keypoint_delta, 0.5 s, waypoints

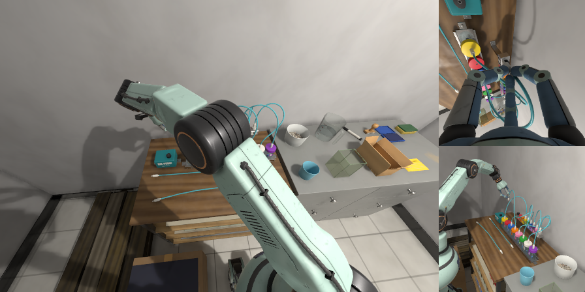R -215 465 541, 20 83 51, 34 -55 76, 6, tips 0 -15 147, 9 1 144, -9 1 144. Base. Head -6 50. Camera 1552, 0 77 64, 100 0 0

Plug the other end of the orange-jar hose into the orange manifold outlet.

R562517576535486507534491493t500500500i487498494m513499494 B500500500
